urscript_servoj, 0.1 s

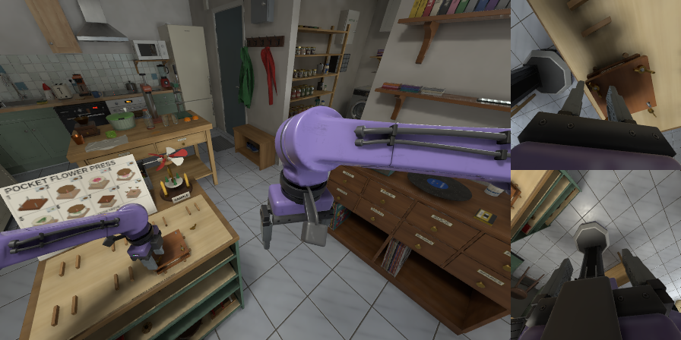R joints 152 41 67 119 -8 -108 102, 340 -114 1227, 0 0 -100, 0 -100 0, 94. L joints 122 47 37 101 -52 -70 -39, 508 283 940, 0 0 -100, 99 -12 0, 42. Torso joints 804. Camera 138 -12 1538, 81 -11 -57, -14 -99 0
servoj([2.6458, 0.7157, 1.1609, 2.0761, -0.1314, -1.8763, 1.7750]) # right
rq_move(0) # right
servoj([2.1207, 0.8215, 0.6516, 1.7563, -0.9105, -1.2259, -0.6786]) # left
rq_move(140) # left
set_torso([0.804])

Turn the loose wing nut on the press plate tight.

servoj([2.6469, 0.7157, 1.1611, 2.0746, -0.1292, -1.8785, 1.7750]) # right
servoj([2.2012, 0.7345, 0.5251, 1.7585, -0.8419, -1.1280, -0.0430]) # left
set_torso([0.803])
